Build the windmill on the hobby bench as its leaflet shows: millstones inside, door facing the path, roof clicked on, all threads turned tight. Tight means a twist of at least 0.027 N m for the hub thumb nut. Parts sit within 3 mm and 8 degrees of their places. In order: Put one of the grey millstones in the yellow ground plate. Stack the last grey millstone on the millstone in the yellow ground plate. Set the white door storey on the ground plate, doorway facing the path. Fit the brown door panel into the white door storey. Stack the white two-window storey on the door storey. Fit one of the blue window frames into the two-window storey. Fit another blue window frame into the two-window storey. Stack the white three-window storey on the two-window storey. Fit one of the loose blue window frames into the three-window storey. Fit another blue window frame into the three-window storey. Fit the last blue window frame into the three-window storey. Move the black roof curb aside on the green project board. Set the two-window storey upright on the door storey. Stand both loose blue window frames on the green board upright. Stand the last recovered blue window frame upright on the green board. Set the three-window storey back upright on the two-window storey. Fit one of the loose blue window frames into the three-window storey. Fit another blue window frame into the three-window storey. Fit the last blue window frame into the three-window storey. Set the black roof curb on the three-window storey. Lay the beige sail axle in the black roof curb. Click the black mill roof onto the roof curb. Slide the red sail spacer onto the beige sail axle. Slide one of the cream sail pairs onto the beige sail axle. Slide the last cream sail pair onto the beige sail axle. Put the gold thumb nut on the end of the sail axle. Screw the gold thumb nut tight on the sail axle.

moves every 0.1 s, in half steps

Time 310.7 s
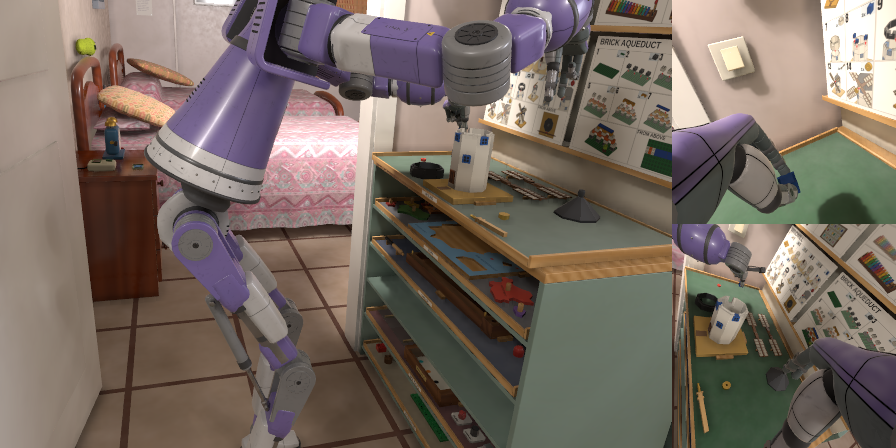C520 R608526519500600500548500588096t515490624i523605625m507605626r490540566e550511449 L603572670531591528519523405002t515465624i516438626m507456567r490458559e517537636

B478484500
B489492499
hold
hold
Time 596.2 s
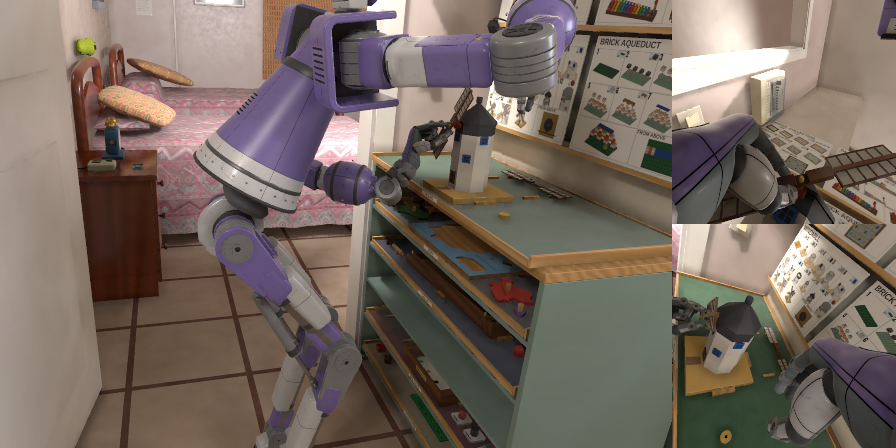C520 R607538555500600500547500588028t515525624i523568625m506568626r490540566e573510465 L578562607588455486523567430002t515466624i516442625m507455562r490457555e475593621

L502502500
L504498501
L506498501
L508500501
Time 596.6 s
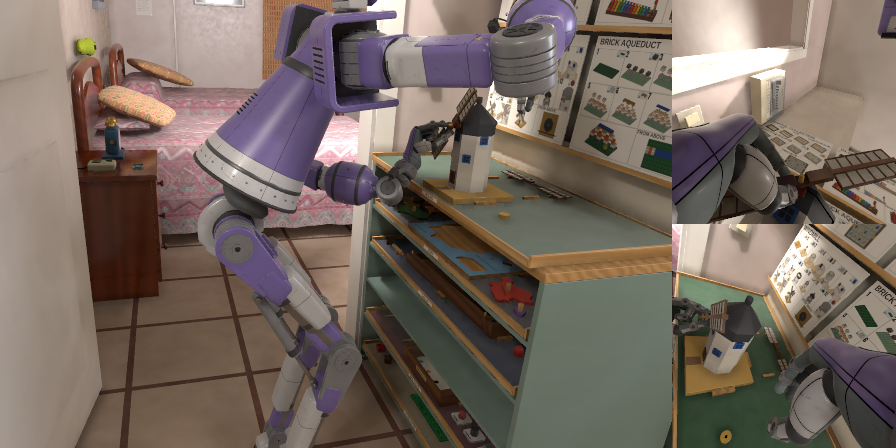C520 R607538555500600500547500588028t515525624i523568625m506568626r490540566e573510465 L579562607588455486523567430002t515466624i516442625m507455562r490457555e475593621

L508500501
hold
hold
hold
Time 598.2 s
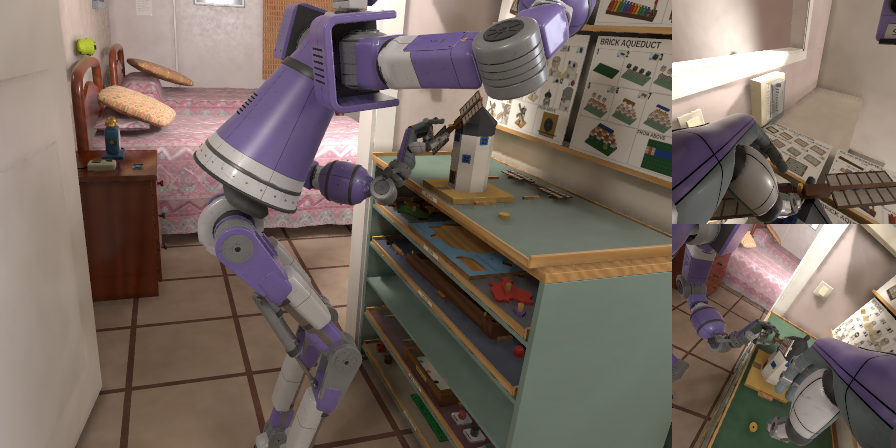C520 R595522535500600500487500599028t515525624i523568625m506568626r490540566e566510458 L573562606588455486523568430016t515475624i515431626m506456570r490459564e470592621

L463480502503506507500m500500502r500501502
L478460521506510513500m500500502
L503440541509516520500m500500502r500500501
L525430555512522524500m500500502
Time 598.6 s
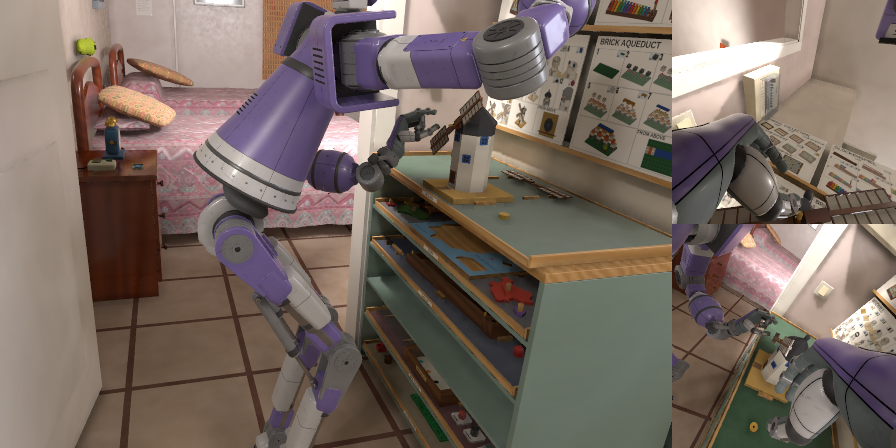C520 R595523535500600500488500599028t515525624i523568625m506568626r490540566e566510458 L569555609591464478511572431016t515475624i515431626m506457572r490460566e461588628

L544434562516526525500m500500502
L556444564518526527500
L572458565519524530500
L583472562521522534500
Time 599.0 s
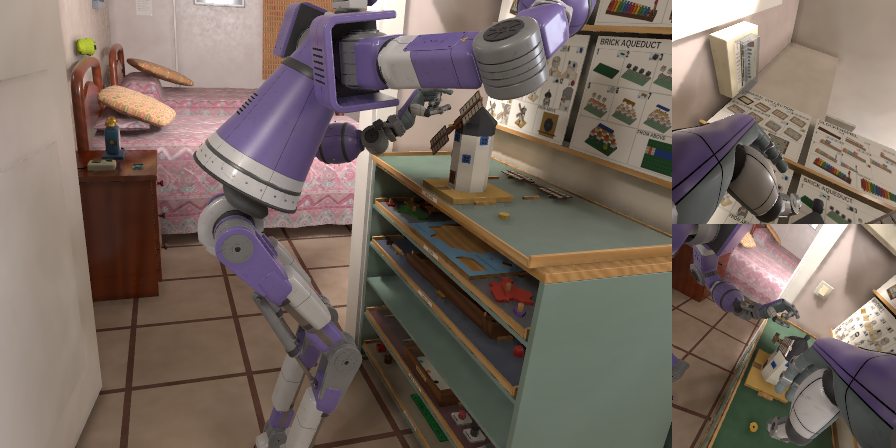C520 R595523535500600500488500599028t515525624i523568625m506568626r490540566e566509458 L580544621589486457484579441016t515475624i515431626m506457574r490460566e465582646

L593492562522518538500
L598506557521516542500
L597524551519512544500
L594536544519508546500
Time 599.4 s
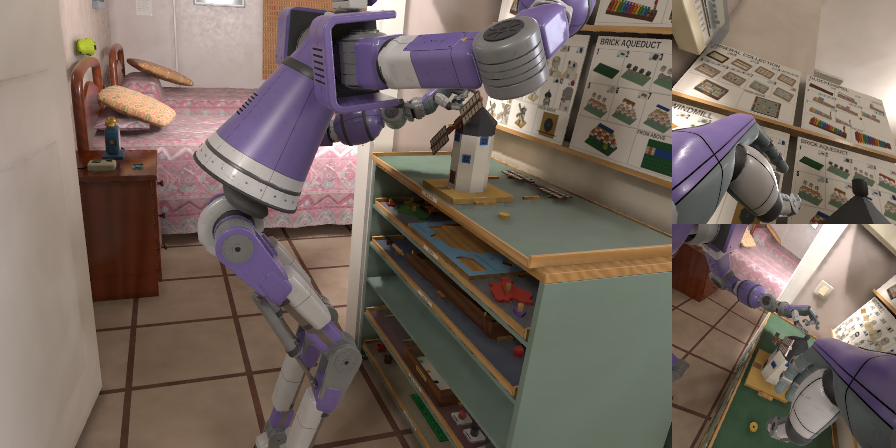C520 R595523535500600500488500599028t515525624i523568625m506568626r490540566e566509458 L600546631583518447455579458016t515475624i515431626m506457574r490460566e480580656

L595548538516504549500
L594556532514500549500
L592564529514498551500
L589566525512498551500
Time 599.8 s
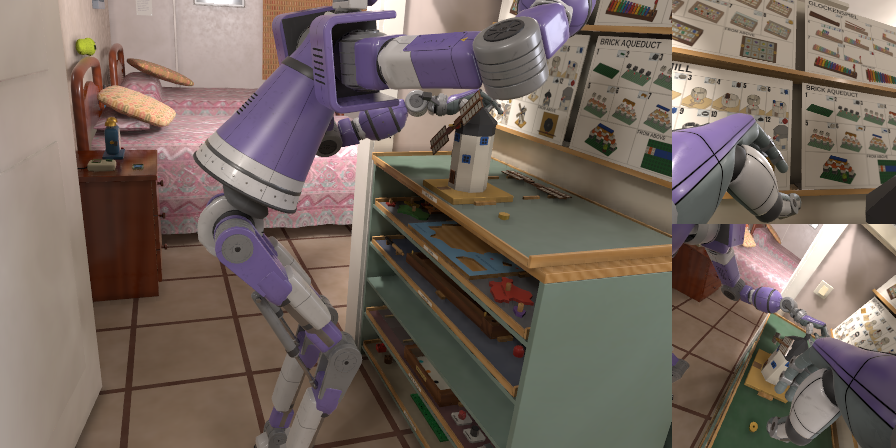C520 R595523535500600500488500599028t515525624i523568625m506568626r490540566e566509458 L618558638569550448430563467016t515475624i515431626m506457574r490460566e500580654

L589570523510498552500
L588574519508496552500
R500500500 L586578516507496554500
L585578516507496554500
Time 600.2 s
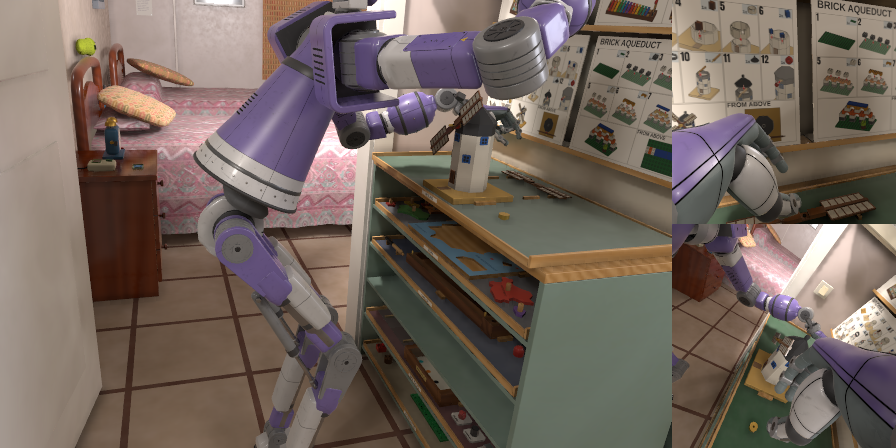C520 R595523535500600500488500599028t515525624i523568625m506568626r490540566e566509458 L635574642546575452412535470016t515475624i515431626m506457574r490460566e521573655

L581576513506498552500
L572574508504500547500
L553568497506502537500
L535558487506502527500
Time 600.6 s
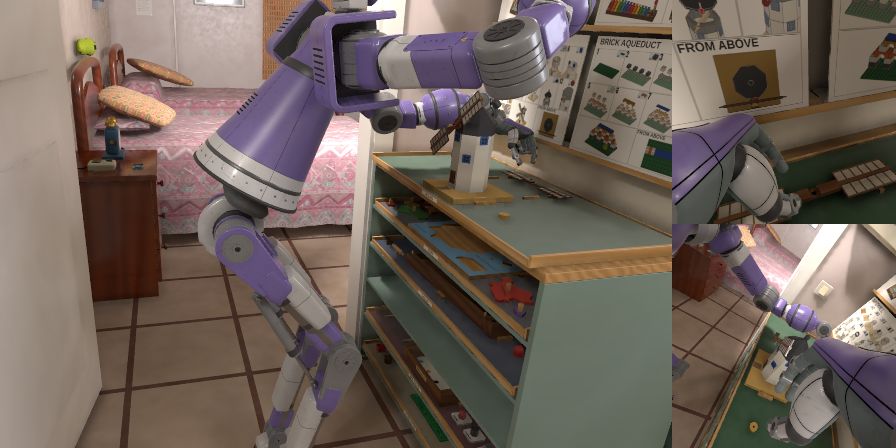C520 R595522535500600500488500599028t515525624i523568625m506568626r490540566e566509458 L648590643519587455404506471016t515475624i515431626m506457574r490460566e542559649

L518536489504500515500
L507512495
hold
L500500500502500500500
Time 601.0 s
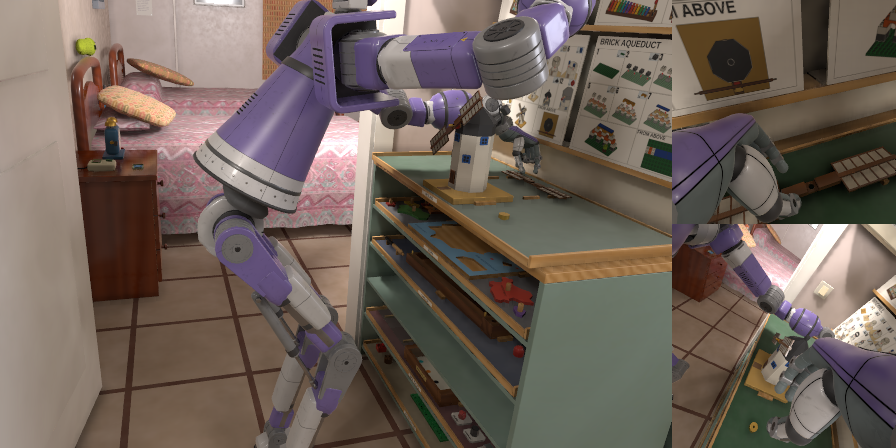C520 R595522535500600500488500599028t515525624i523568625m506568626r490540566e566509458 L650595642513589456404500471016t515475624i515431626m506457574r490460566e546556645

hold
L502502498t500498500i500503500
L503516492i500504499
L505530485t501493499i501508498m500500498r500500498
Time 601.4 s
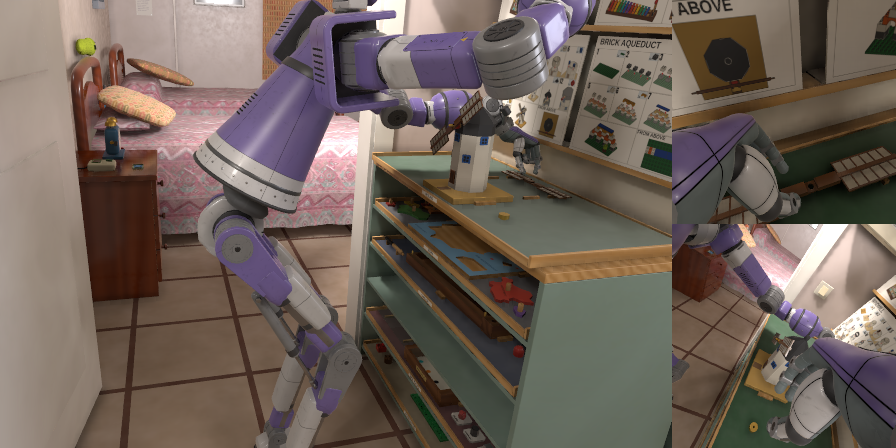C520 R595522535500600500488500599028t515525624i523568625m506568626r490540566e566509458 L650596641513589456404500471014t515474624i515433625m506457574r490460566e547556645

L505534483t500501500i500501500m500500501r500501500
L504528487t500497499i500503499m500499500r500500499
L501518492t499501501i499498501m500500502r500500501
L500508498t500497500i500502500m500499500
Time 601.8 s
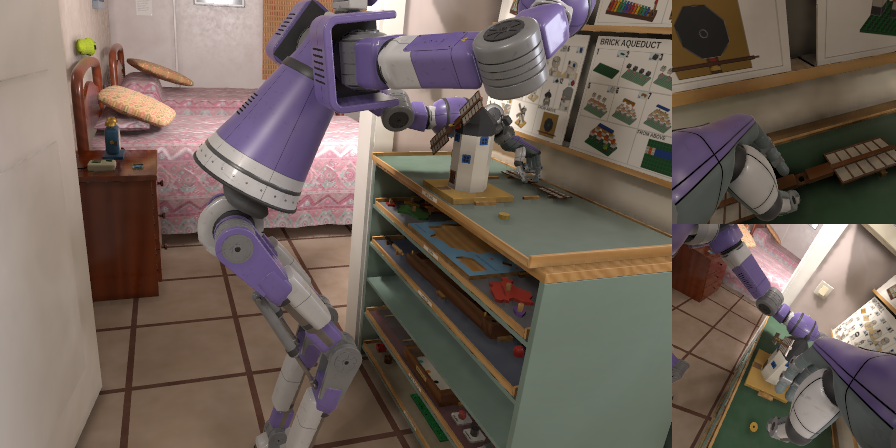C520 R595522535500600500488500599028t515525624i523568625m506568626r490540566e566509458 L651602638513589456404500471010t515471624i515436625m506456574r490460565e547557642

Lt501494499i501505499m500500498r500499498
Lt500501500i500499500m500500501r500500501
Lm500500501r500500501
Rt500496501i500505501m500497498
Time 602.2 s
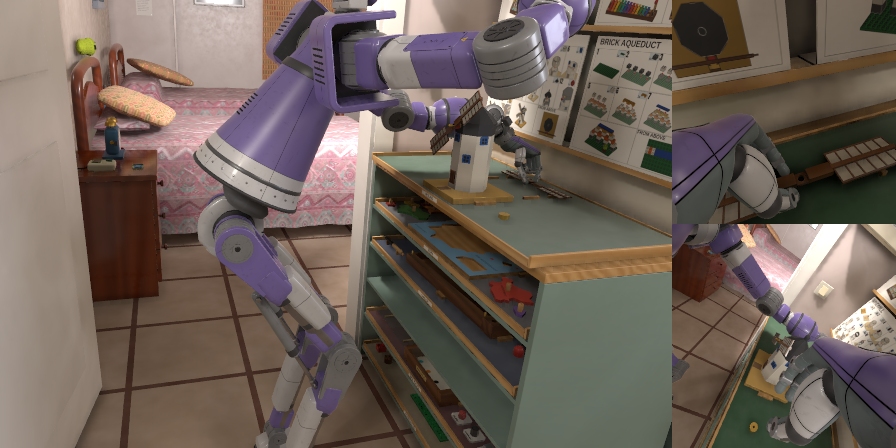C520 R595522535500600500488500599028t515525624i523568625m506568626r490540566e566509458 L651602638513589456404500471009t515470624i516436625m506457574r490460566e547557642

Rt500485502i498518502m499484486
Rt500472501i495529501m499478470
Rt500469498i495530497m500480458
Rt500476497i494520496m501491465
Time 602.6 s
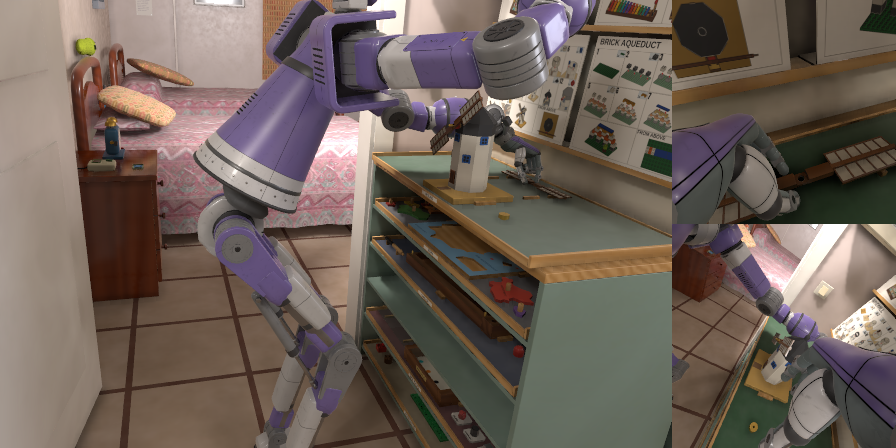C520 R595522535500600500488500599056t515500626i520597627m505546596r490540566e566509458 L651602638513589456404500471011t515472624i515435625m506456574r490460566e547557642

Rm501498479
Ri497505498
Rm500500497
hold
Lt500497500i500501500
